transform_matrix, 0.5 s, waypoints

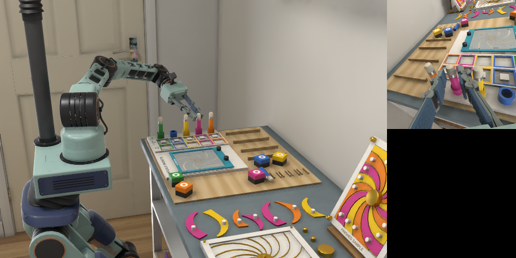R 486 348 97, 38 -82 -42, -91 -42 1, 25. Base. Camera -2 -1375 747, 25 90 -37, 96 -27 0
matrix: 0.183 -0.905 0.383 0.486 -0.379 -0.424 -0.823 0.348 0.907 0.006 -0.420 0.097; gripper: 0.025
base: 0.000 0.000 0.000

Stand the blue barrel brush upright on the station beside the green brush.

matrix: 0.191 -0.907 0.374 0.485 -0.406 -0.420 -0.812 0.348 0.894 0.003 -0.448 0.130
